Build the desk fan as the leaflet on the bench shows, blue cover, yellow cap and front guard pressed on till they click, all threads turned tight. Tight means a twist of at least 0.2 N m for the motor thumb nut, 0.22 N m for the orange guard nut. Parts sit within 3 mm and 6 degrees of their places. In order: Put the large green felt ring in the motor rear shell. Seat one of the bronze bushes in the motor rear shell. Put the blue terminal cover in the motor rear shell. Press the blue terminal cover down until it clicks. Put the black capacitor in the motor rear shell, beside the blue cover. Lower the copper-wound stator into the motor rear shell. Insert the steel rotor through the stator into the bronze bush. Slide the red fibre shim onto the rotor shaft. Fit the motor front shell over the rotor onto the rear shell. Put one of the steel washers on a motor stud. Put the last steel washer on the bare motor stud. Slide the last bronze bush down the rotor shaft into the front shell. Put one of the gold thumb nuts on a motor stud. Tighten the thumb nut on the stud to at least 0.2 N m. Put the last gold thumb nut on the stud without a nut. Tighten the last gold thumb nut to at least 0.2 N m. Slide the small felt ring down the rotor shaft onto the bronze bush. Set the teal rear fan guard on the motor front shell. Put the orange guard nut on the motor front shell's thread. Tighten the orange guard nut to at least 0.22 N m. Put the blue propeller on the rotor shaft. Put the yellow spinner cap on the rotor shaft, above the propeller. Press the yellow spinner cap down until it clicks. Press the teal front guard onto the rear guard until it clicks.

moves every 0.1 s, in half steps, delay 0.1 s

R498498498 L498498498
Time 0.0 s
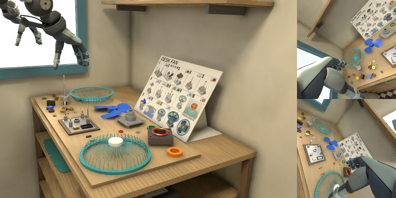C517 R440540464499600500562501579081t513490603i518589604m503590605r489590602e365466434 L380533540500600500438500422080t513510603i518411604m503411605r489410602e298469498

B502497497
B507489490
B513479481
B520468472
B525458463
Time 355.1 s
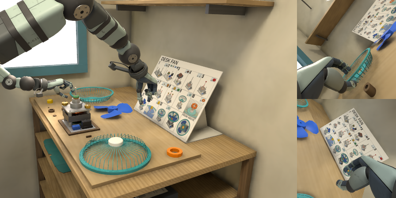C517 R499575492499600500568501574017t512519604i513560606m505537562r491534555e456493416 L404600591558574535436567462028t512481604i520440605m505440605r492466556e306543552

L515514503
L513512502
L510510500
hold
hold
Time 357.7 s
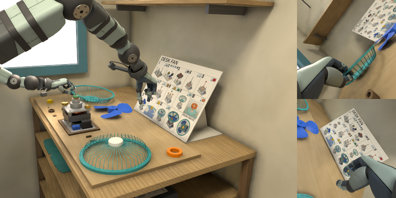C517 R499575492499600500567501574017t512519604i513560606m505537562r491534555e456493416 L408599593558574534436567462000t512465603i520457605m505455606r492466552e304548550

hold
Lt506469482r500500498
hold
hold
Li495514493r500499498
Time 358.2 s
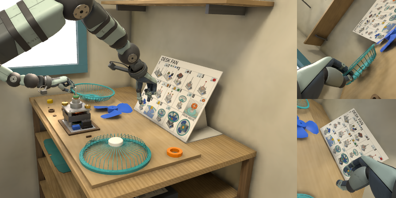C517 R499575492499600500567501574017t512519604i513560606m505537562r491534555e456493416 L408597593558574534436567462000t512466604i520458605m506455606r492466549e305546551

L499494494
hold
hold
L497496496i494513493m497519487r500499499
hold
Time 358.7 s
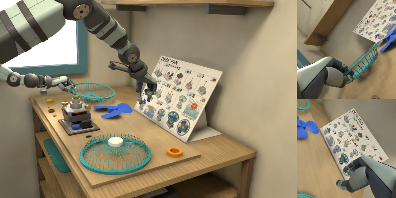C517 R499575492499600500567501574017t512519604i513560606m505537562r491534555e456493416 L408597592558574534436567462000t512466604i522459605m506455606r492465548e305545551

L496492499
L494478499502502500500
L497462496500508500500
L503442493498518498500e584362534
L499416504497526496500t507469482i496515492e567376511
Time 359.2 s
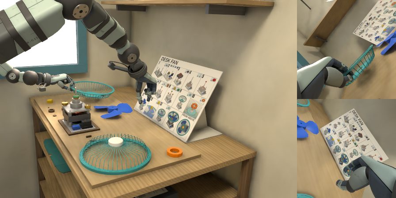C517 R499575492499600500567501574017t512519604i513560606m505537562r491534555e456493416 L408592592559574531435567465000t512466604i519457605m506456605r492464547e312532556

L496412499497534496500e546402495
L495410493497538496500e532422487
L498416478495538497500e524440485
L504424458495538497500e528448486
L506440440495538497500e525464491
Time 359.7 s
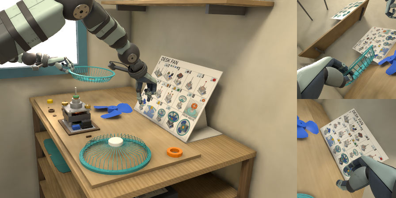C517 R499575492499600500567501574017t512519604i513560606m505537562r491534555e456493416 L408570589568573508428568484000t512466604i520458605m506456605r492464547e324506555

L508458427495538495500
L508470419495538495500
L507478415497538496500
L509480413497538496500
L511482412495540495500
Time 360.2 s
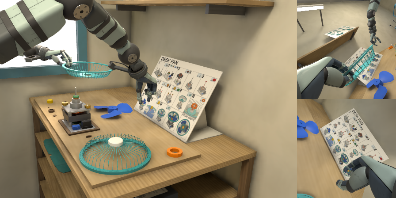C517 R499575492499600500567501574017t512519604i513560606m505537562r491534555e456493416 L410561568568571482429570507000t512466604i520458605m506456605r492464547e328499552

L511484414495540497500
L509486414495538497500
L508502419495538497500e515518511
L507522425495536497500e516538521
L504540450495528497500
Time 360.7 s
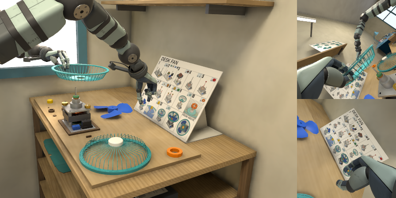C517 R499575491499600500568501574017t512519604i513560606m505537562r491534555e456493416 L413559546558568456437572528000t512466604i520458605m506456605r492464547e333499553

L502548477497516496500
L499550494500508498500
L497548496
L497532496500500500500
Lt508469482i495515493m498519487
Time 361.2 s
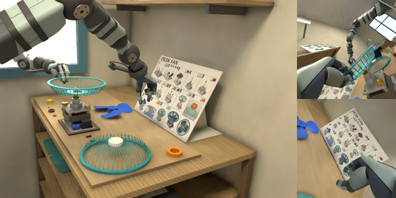C517 R499575492499600500567501574017t512519604i513560606m505537562r491534555e456493416 L413572541554567449441573534000t512466604i520458605m506456605r492464547e337511558

hold
hold
L495500493504500497500
L489504488507500495500
L489506488507500495500
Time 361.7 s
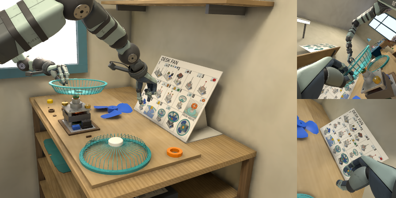C517 R499575492499600500568501574017t512519604i513560606m505537562r491534555e456493416 L413573540555567450442573535000t513466604i521457605m505457605r492464547e337512559

L492508489505500497500
L495508493
L497506495
hold
hold
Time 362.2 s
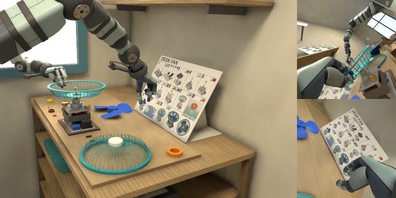C517 R499575492499600500567501574017t512519604i513560606m505537562r491534555e456493416 L411576539556568452443573538000t514466604i521457605m505457605r492464547e338511559

L500498498
Lt506468482i495516492m498517489
hold
hold
hold
hold
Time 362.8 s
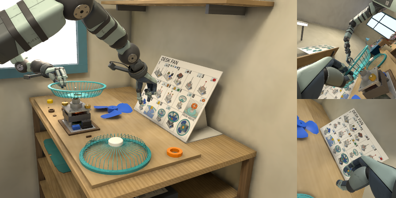C517 R499575492499600500567501574017t512519604i513560606m505537562r491534555e456493416 L412576539556568452443573538000t513466604i519457606m506457605r492464547e338512559

L499498496
hold
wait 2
L494498489506500499500
L489498484512500498500
L489496484512500498500
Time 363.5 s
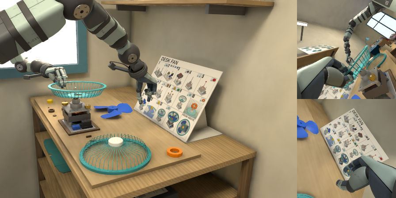C517 R499575492499600500567501574017t512519604i513560606m505537562r491534555e456493416 L411576539556568453443573539000t513466604i519457606m506457605r492464547e338511559

L492496489508500498500
hold
L499498496
hold
hold
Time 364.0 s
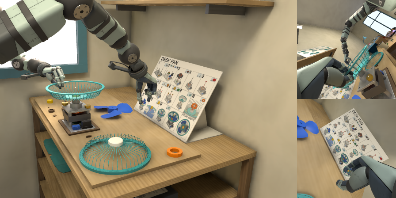C517 R499575492499600500567501574017t512519604i513560606m505537562r491534555e456493416 L410576537557571458444571543000t514466604i519457606m506457605r492464547e339507557

hold
L497498496502500500500t505469482i496517491
L497498495504500501500
L497500495
L499502496
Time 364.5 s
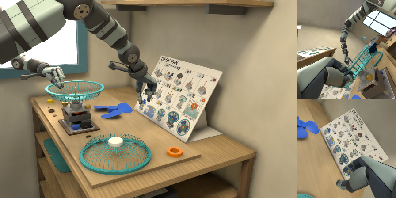C517 R499575492499600500567501574017t512519604i513560606m505537562r491534555e456493416 L410576537556572458444570544000t513466604i520457605m506457605r492464547e340506557

L500504498
L498504498
L497504496
L499504496
hold
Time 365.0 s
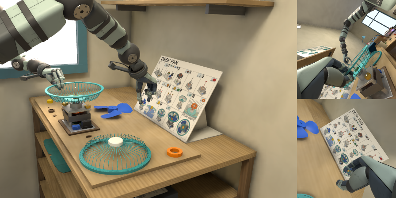C517 R499575492499600500568501574017t512519604i513560606m505537562r491534555e456493416 L410578537556572459444570544000t513466604i520457605m506457605r492464547e340507557

L500500498
hold
hold
L499496496
L499494496
L500492498500500502500t504469482i496516492
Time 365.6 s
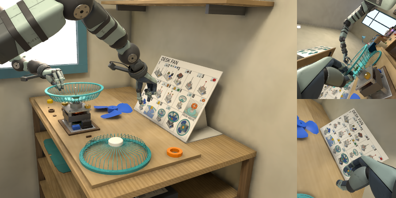C517 R499575492499600500567501574017t512519604i513560606m505537562r491534555e456493416 L410578537556572459444570544000t513466604i520457605m506457605r492464547e340508558

L500492500503500505500
L500492500503500505500
L502492500
L500494498500500502500
L500494498
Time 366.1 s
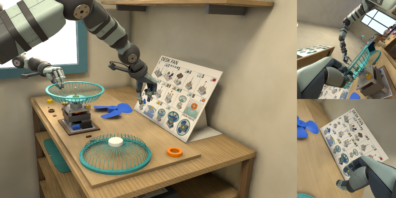C517 R499575492499600500567501574017t512519604i513560606m505537562r491534555e456493416 L410577537554574460441567545000t513466604i518457605m506457605r492464547e341505557

hold
hold
hold
L497494496
L497490496500500498500
L498492498497500495500
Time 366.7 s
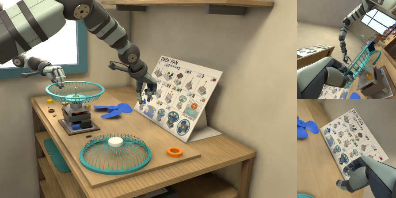C517 R499575492499600500567501574017t512519604i513560606m505537562r491534555e456493416 L410576537553575460441567545000t513466604i518457605m506457605r492464547e341504556

L498498498496500493500
L498502498497500495500
L497502496497500495500
hold
L499500496
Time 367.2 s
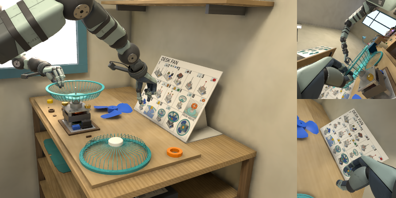C517 R499575492499600500567501574017t512519604i513560606m505537562r491534555e456493416 L410576537556571458444570544000t513466604i518457605m506457605r492464547e339507557

hold
hold
hold
hold
L499500494
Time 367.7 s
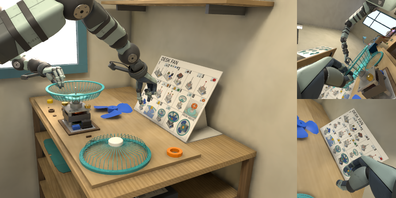C517 R499575492499600500567501574017t512519604i513560606m505537562r491534555e456493416 L410576537557571458444571543000t513466604i518457605m506457605r492464547e339507557

L499504494498500500500
L497508496
L498508498500500500500
hold
L499502496
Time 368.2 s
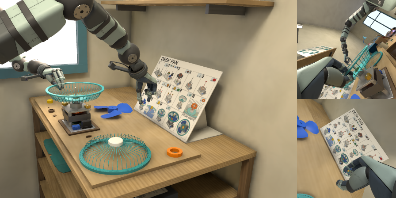C517 R499575492499600500568501574017t512519604i513560606m505537562r491534555e456493416 L410578537556571457444571543000t513466604i518457605m506457605r492464547e339509558

L499500496
hold
hold
L499496496
L497494496
L497490496503500504500
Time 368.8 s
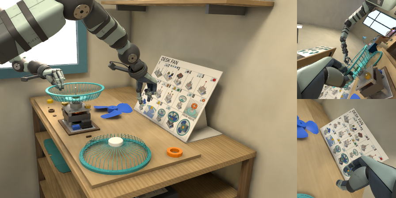C517 R499575492499600500567501574017t512519604i513560606m505537562r491534555e456493416 L410578537557571457444571543000t513466604i518457605m506457605r492464547e339509558

L497490496505500507500
L497494496
L498502498
L498506498
L500504498
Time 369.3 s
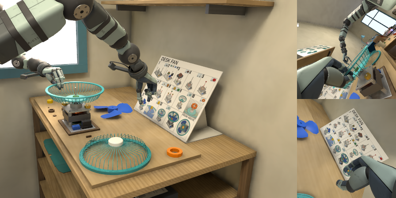C517 R499575491499600500567501574017t512519604i513560606m505537562r491534555e456493416 L409577537554574459442568545000t513466604i518457605m506457605r492464547e340506557

hold
hold
L497498496
hold
L498500498
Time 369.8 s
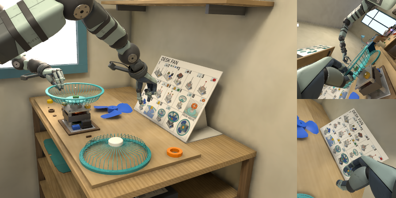C517 R499575492499600500567501574017t512519604i513560606m505537562r491534555e456493416 L409578537554574459442568545000t513466604i518457605m506457605r492464547e341506557

L500510498497500496500t504470483i497516492m498518489
L500520498497500495500
L500518498497500495500
L499508496t504469483i496514493m499517489
hold
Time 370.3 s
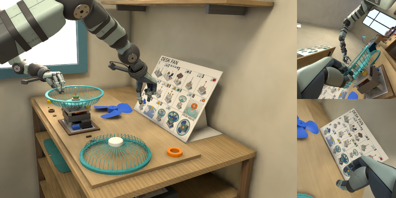C517 R499575492499600500567501574017t512519604i513560606m505537562r491534555e456493416 L410582537556571458444570543000t513466604i520457605m505457605r492464547e340511559

L499498496t503476488i497510495m499513492
Lt501491497i497503499m500505498
Lt499500500i498499500m500499500
hold
Lt500500499i499499500m500499500
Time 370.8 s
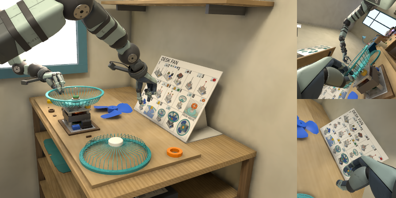C517 R499575492499600500567501574017t512519604i513560606m505537562r491534555e456493416 L410582537556571458444570543000t513468605i521456606m505456606r492464547e340512559

hold
Lt500502499i500497499m499497499
Lt500506500i500492499m499492499r500501502
Lt500510500i500488499m500489499r500502505
Lt500511500i500488500m501489500r500502505
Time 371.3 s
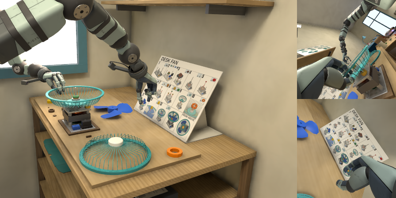C517 R499575492499600500568501574017t512519604i513560606m505537562r491534555e456493416 L410582537556571458444571543009t512472604i520450605m504450605r492465548e340512559

Lm501492501r500501505
Lt500504501r500500504
hold
Lr500500502
hold
hold
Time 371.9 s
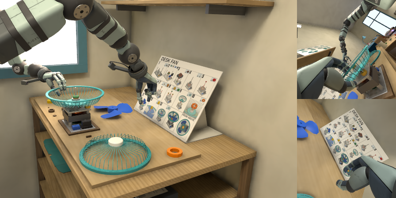C517 R499575492499600500567501574017t512519604i513560606m505537562r491534555e456493416 L410582537556571458444571543029t512482605i520440605m505440606r492466555e340512559

L499478496
L499454496500500502500
L506432499503500505500
L516426501508498511500
L545440509514496518500
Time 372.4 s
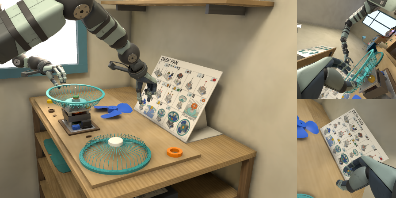C517 R499575492499600500567501574017t512519604i513560606m505537562r491534555e456493416 L410572537554573459442568544029t512482605i520440605m505440606r492466555e340504556

L571460520517496525500
L587478525520494529500
L589486527520494531500
L587490525520494529500
L586490523520494529500
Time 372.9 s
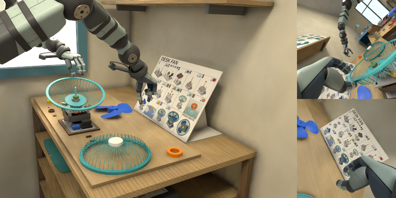C517 R499575492499600500567501574017t512519604i513560606m505537562r491534555e456493416 L430565544536590474426544551029t512482605i520440605m505440606r492466555e353489547

L587490525520494529500
L587490525520494529500
L587492525520494529500
L584492524520494529500
L571492520517494523500
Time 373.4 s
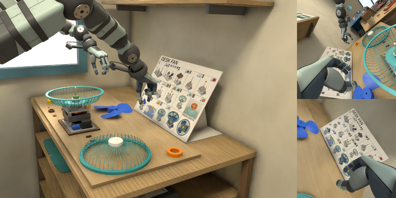C517 R499575492499600500568501574017t512519604i513560606m505537562r491534555e456493416 L452563552511599492415513552029t512482605i520440605m505440606r492466555e373489539

L552494516513496516500
L526496507508498509500
L506496501
hold
hold
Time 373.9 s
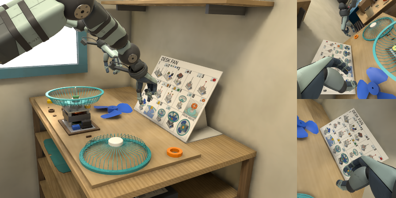C517 R499575491499600500567501574017t512519604i513560606m505537562r491534555e456493416 L462562555500600500413500550029t512482605i520440605m505440606r492466556e384495536

hold
hold
L498500498
L498500498
hold
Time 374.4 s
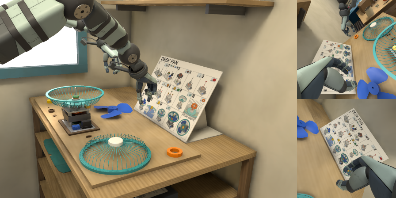C517 R499575492499600500568501574017t512519604i513560606m505537562r491534555e456493416 L462562555500600500413500550029t512482605i520440605m505440606r492466556e383495536

hold
hold
B500506500
B500518500
B500531500
B501542500
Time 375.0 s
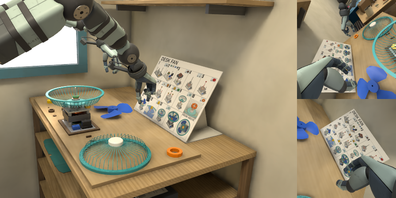C517 R498575494499600501568500574017t512519604i513560606m505537562r491534555e454493419 L460562558500600501414499550029t512482605i520440605m505440606r492466556e382495539

B501550500
B501556500
B500559500
B500559500
B500556500
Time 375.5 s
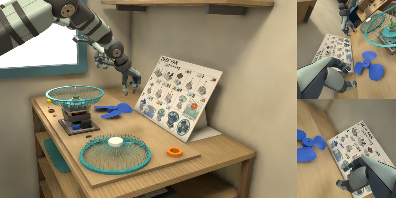C517 R483575520499600500568501574017t512519604i513560606m505537562r491534555e441493442 L445562584500600500413500550029t512482605i520440605m505440606r492466556e369495562

B501551500
B501542500
B500532500
L502498491 B500520501
hold
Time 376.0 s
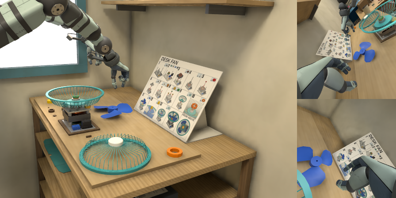C517 R471575541499600499567501574017t512519604i513560606m505537562r491534555e428493463 L433563605500600499413500550029t512482605i520440605m505440606r492466556e356495583

hold
hold
hold
hold
hold
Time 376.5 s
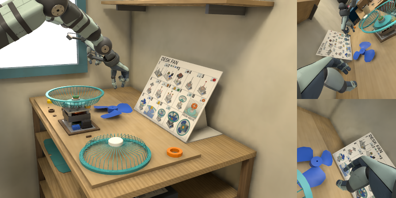C517 R471575540499600500567501574017t512519604i513560606m505537562r491534555e427493465 L434562604500600500413500550029t512482605i520440605m505440606r492466556e355495585

hold
hold
hold
hold
Rt500496501i500505501m500500505
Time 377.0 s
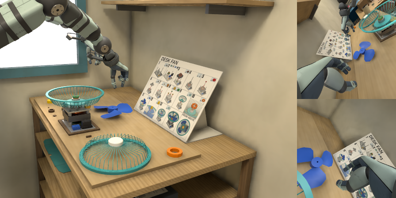C517 R471575541499600500567501574017t512519604i513560606m505537562r491534555e427493465 L433562605500600500413500550029t512482605i520440605m505440606r492466556e355495585

Rt500487502i502515502m499503520
Rt500478500i505523500m498522537
Rt501476498i504522498m499549536
Rt501483497i505514497m501544521
Rm502529504
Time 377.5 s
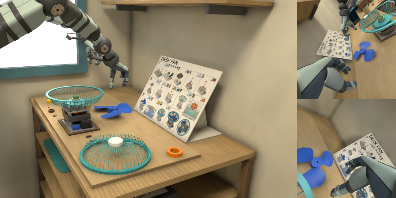C517 R471575541499600500567501574070t512495605i517585606m504569604r491534555e427493465 L433562605500600500413500550029t512482605i520440605m505440606r492466556e355495585

Rm501513500
hold
hold
R510504480500502500500t500506501i500498501m500497500
R524510458500504500500t500509501i500495501m500493500
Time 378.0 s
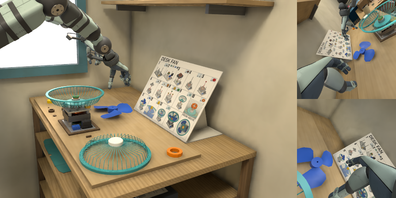C517 R471575540499600500567501574081t513490603i520589604m505589606r491534555e427493465 L433562605500600500413500550029t512482605i520440605m505440606r492466556e355495585

R542516436500506500500i500491501m500490500
R554520422500508500500t500506500i500495500m500496500
R558522413500510500500i500496500m500496500
R560524411500510500500t500504501i500499500
R558524413502510500500t500514501i500493501m500492500r500500498
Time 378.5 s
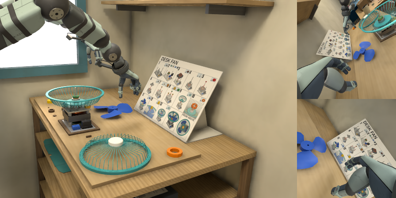C517 R484580522499600500572501569067t513501604i520580605m505580606r491534555e431495455 L433562605500600500413500550029t512482605i520440605m505440606r492466556e355495585

R558524411500510500500t499500500i500498500m500499500r501500500
R558522413500508500500t500505500i500498500m500498500r500500499
R558522413500508500500t500493499i500502499m500502499r500500501
R558522413500510498500m500501500e515536464
R558524413500510498500i500501500
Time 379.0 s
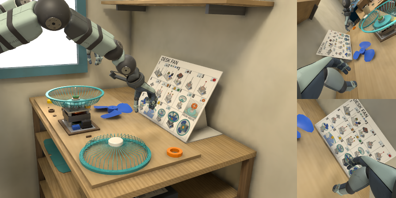C517 R500587499499600500578501563060t513504605i520577605m505576605r492534555e435501443 L433562605500600500413500550029t512482605i520440605m505440606r492466556e355495585

R558522413500510500500t500498500
R558522413500510500500
R556522415500510500500
R556522415500508500500
R555524418500508498500
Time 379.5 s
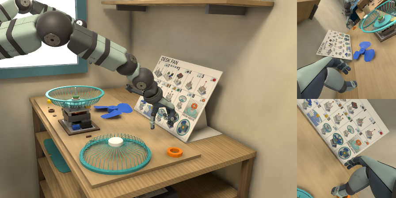C517 R516594477498600500583501555064t513501605i520578606m505577605r492534555e438511436 L433562604500600500413500550029t512482605i520440605m505440606r492466556e355495585

R548526425500508498500
R531532451500506500500
R515536474500504500500
R504524491
hold
